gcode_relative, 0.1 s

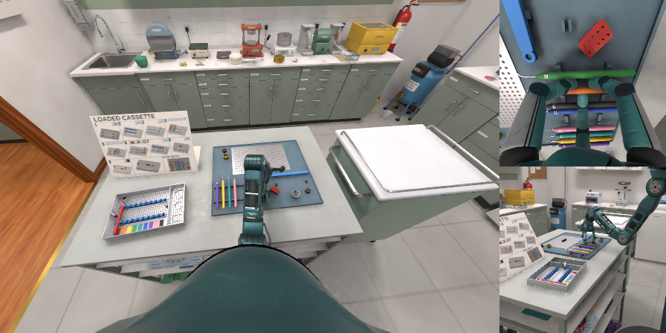R 516 -30 31, -6 -1 -100, -93 36 5, 20, tips 0 -19 153, 17 10 153, -13 8 153. Base. Camera 106 2 694, 63 2 -78, 3 -100 0

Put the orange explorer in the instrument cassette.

G91 G1 X0.0 Y0.0 Z7.3 A0.0 B0.0 C0.0 S18.4
